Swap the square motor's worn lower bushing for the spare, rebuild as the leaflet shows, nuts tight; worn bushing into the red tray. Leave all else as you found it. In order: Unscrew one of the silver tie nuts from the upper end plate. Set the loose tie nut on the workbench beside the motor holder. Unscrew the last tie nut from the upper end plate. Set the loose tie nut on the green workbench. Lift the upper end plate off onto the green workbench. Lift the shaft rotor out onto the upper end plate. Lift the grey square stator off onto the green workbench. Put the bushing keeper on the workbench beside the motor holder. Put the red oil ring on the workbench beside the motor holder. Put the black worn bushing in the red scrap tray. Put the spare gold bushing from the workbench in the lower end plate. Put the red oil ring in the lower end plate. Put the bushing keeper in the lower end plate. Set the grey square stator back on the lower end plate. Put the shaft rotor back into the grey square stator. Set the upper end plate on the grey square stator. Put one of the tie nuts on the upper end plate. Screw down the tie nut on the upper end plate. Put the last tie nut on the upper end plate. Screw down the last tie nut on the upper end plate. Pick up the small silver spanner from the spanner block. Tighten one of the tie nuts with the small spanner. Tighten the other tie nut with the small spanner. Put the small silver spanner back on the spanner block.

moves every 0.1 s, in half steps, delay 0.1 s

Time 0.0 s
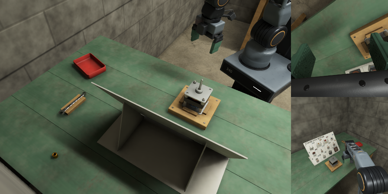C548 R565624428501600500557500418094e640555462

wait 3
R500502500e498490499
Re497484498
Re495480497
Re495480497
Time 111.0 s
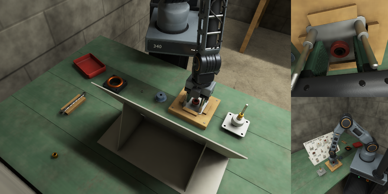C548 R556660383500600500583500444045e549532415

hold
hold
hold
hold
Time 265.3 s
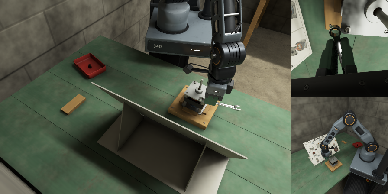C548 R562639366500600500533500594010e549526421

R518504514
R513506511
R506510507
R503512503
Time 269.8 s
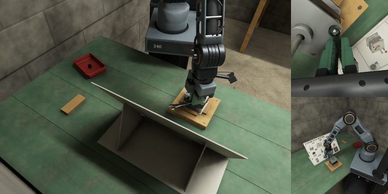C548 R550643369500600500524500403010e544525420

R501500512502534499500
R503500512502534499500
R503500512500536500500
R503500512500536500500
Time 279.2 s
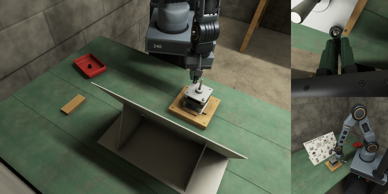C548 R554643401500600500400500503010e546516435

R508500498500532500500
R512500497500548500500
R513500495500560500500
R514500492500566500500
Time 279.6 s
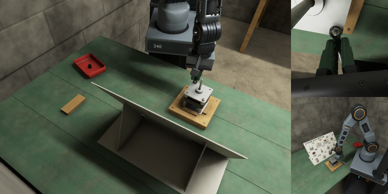C548 R556643401500600500403500525010e547516435

R514500490499566498500
R512500489499568498500
R511500487498570499500
R509500485498570499500
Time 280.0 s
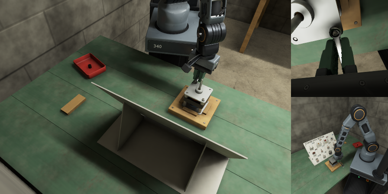C548 R559643399500600501425499567010e548517434

R506500484499570498500
R506500482500570500500
R504500482498570501500
R499500482498572499500
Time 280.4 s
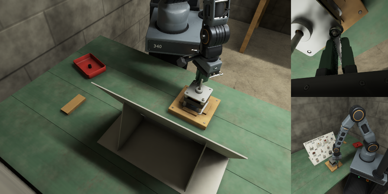C548 R561643396500600501466499594010e549518433

R497500482498572499500
R495500481498572501500
R493500483500570500500
R493500487500550500500
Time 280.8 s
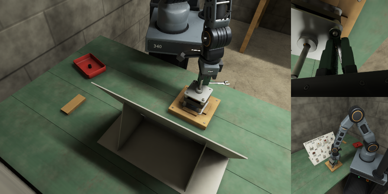C548 R561643393500600500513500599011e549519431

R494500493500528500500
R495500495498518501500
R495500497498516501500
R495500497500518500500
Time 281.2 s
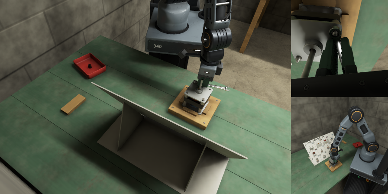C548 R561643391500600500533500594011e549519430

R495500497500518500500
R495500497500516500500
R495500497500516500500
R493500496500518500500
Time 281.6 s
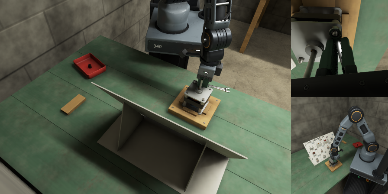C548 R561643391500600500538500592010e549519430

R493500496500518500500
R493500498500518500500
R493500498500516500500
hold
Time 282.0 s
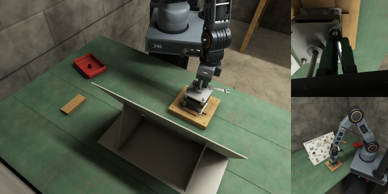C548 R560643390500600500544500590010e549519430

R495500497500512500500
hold
hold
R496500501500496500500
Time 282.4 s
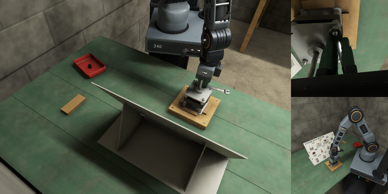C548 R560643390500600500546500589010e549519430

R497500505500484500500
R497500505501484502500
hold
R498500501500498500500
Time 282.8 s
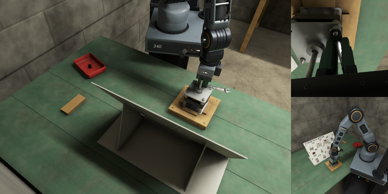C548 R560643391500600500539500592010e549519430

hold
hold
hold
R498496501
R498494501
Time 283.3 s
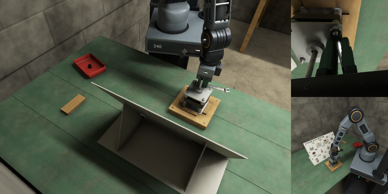C548 R560643391500600500538500592010e549519430

R498492501
R498492501
hold
hold
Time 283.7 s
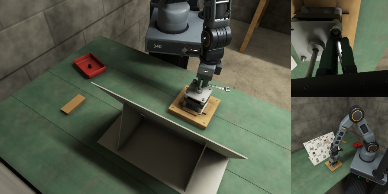C548 R560641391500600500538500592010e549518431

hold
R500468500
R500438500500502500500
R497430503500514500500
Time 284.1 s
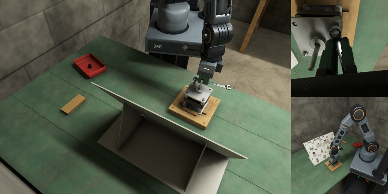C548 R560637391500600500538500592010e548517434

R492440502500532500500
R486462502500560500500
R483486505500584500500
R479498506502596499500
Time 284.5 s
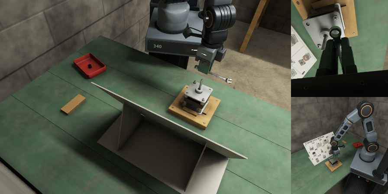C548 R558626391500600499567500574010e544511444

R478500504502598499500
R478500504500598500500
R479500506500598500500
R477500506500598500500
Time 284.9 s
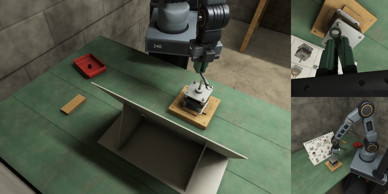C548 R553626392500600500600500509010e543511445

R477500506500598500500
R480506503498592501500
R482516503498584501500
R486534504500562500500
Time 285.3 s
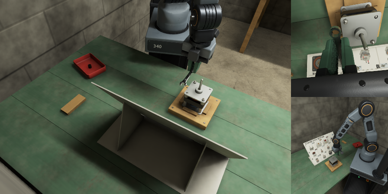C548 R549627393500600500580500440010e541511446

R492550502500538500500
R496554501500520500500
R498544501
R498524501
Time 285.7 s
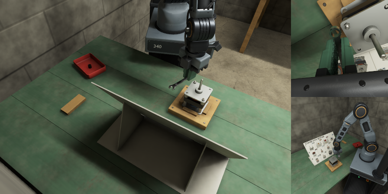C548 R547637394500600501562501421010e542514438

R500508500
hold
hold
R501498489
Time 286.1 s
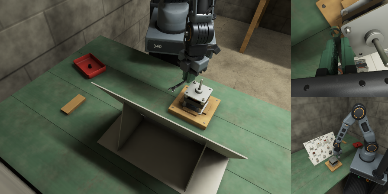C548 R547639394500600500562500421010e542516435

R503500479500498500500
R504502476500496500500
R503506481
R501510489
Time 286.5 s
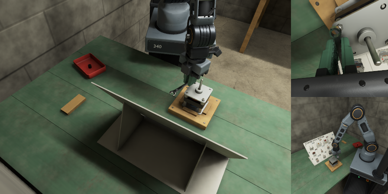C548 R548640390500600500563501423010e542517433

R501512496
R499510498
R500508500
hold
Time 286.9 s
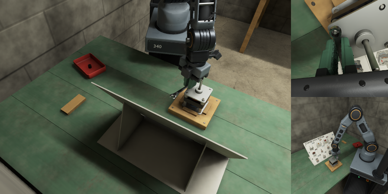C548 R548642389500600500563501423010e543518430

hold
R500500500500498500500
hold
hold
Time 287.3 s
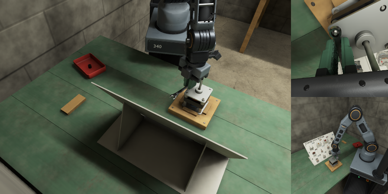C548 R548643389500600500564500423010e543519430

R500502500
R498502501500504500500
R497502503500516500500
R496500507500530500500
R494500510500546500500
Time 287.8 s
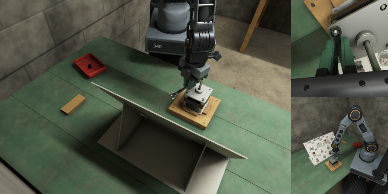C548 R548643389500600500560500420010e543519429

R491500515500562500500
R492500517500572500500
R494500518500572500500
R496500516500558500500
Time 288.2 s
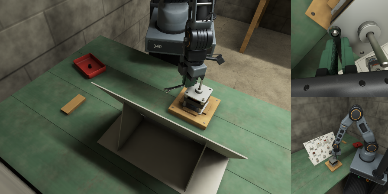C548 R547643391500600500528500404010e542518430

R497500511500542500500
R498500509502536499500
R498500509502534499500
R498500509500534500500
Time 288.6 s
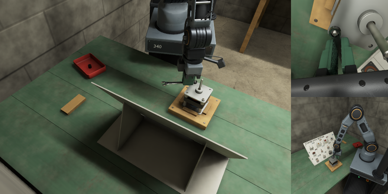C548 R546643393500600500502500400011e542517431

R498500509500536500500
R500500508500536500500
R500500508502534499500
R500500508502534499500
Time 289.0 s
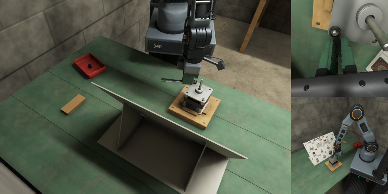C548 R546643395500600499486499401011e542517432

R500500508500536500500
R500500508500536500500
R500500508500534500500
R500500506502530499500
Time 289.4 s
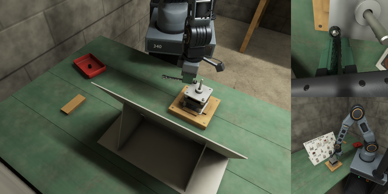C548 R547643396500600500471499404011e542517432

R502500506502526499500
R502500506500524500500
R502500506499524498500
R501500504499522498500
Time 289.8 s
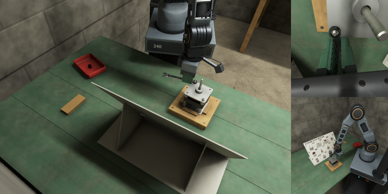C548 R547643396499600500462500407011e542517433

R501500504502522499500
R502500506502530499500
R502500508499534498500
R502500506499528498500
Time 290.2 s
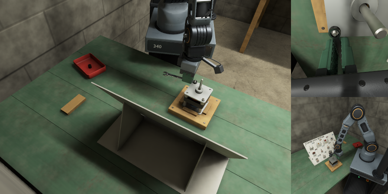C548 R547643397500600500455500411011e542517433

hold
hold
R502500506500524500500
R504500507500532500500
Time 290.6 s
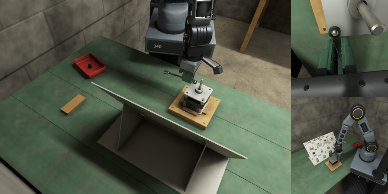C548 R547643397500600500450500413011e543516433

R504500507501528498500
R504500507501522498500
hold
hold
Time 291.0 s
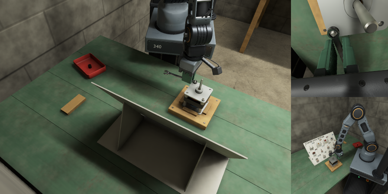C548 R547643397499600499444499417014e543516433

R501500504502508499500
R499500502502496499500
R498500501502490499500
R497500497502490499500
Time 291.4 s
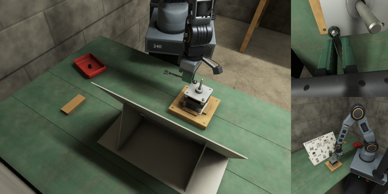C548 R547643397499600499450499414012e543516433

R498500499500494500500
R499500498
hold
hold
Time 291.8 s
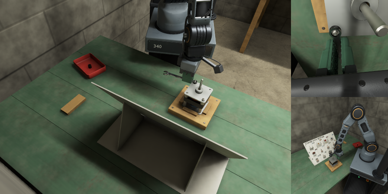C548 R547643397500600500456500410010e542516433

R499498498
R500496500
R500492500
R500488500
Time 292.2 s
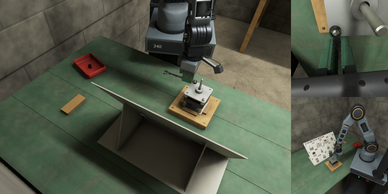C548 R547643397499600500455500411010e542516433

R500500500
hold
hold
hold
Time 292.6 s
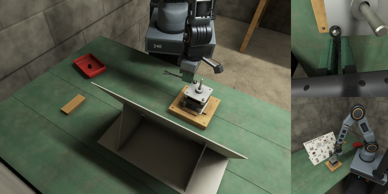C548 R547643397500600500455500411010e542516433

hold
hold
R500498500500498500500
R499498498500494500500
R499494498499494498500
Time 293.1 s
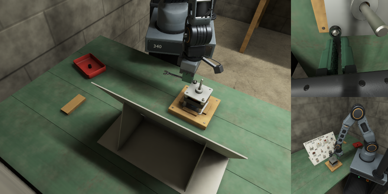C548 R547643397499600500456500410010e542516433

R500490500499496498500
R500492500
hold
R500498500
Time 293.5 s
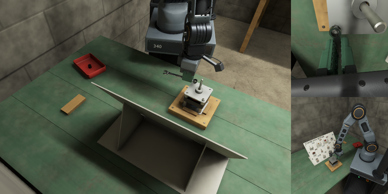C548 R547641397500600500459500409010e542516434

hold
hold
R498470501
R492444502
R462448506500492500500
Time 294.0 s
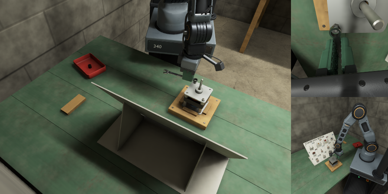C548 R547639397500600500459500409010e542514437

R426468509502484501500
R393490511502478501500
R378508516501474502500
R370516518501472502500
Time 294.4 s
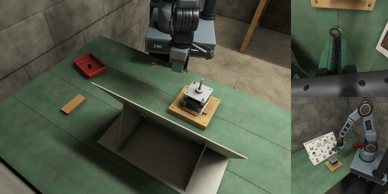C548 R533631399501600500468500405010e535511445

R370516518501472502500
R368516516501472502500
R367518514501470504500
R370522507501464504500
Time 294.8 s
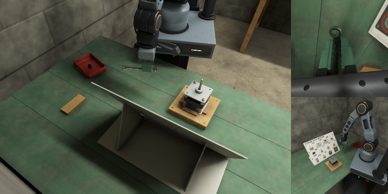C548 R504634402501600500489500401010e523513443

R369524499501456502500
R371528490501448502500
R374532484501444502500
R374536475501436502500
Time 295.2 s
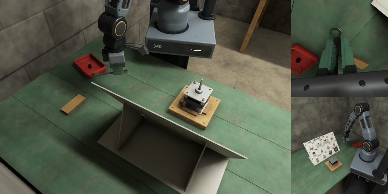C548 R476639402501600500521500402010e508520438

R378540470501432502500
R379542466501430502500
R386544466501432502500
R419560476499452502500
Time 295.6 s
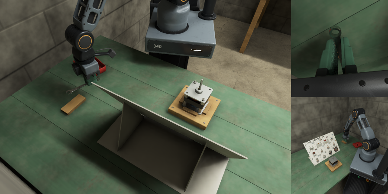C548 R450647395501600500565500424010e492534432

R457572486499474502500
R484564494499488502500
R495550497
R500530500
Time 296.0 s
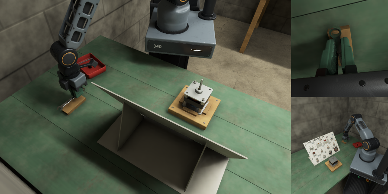C548 R438661392500600500582500443010e483548427

R502516499
hold
hold
R500500500
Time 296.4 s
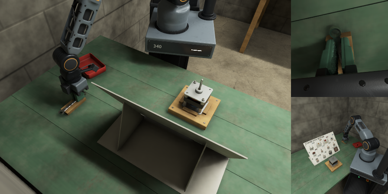C548 R438665392500600500582500443010e482551426

hold
R500500500500500500510
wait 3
R500496500500500500540
R500478500500500500540
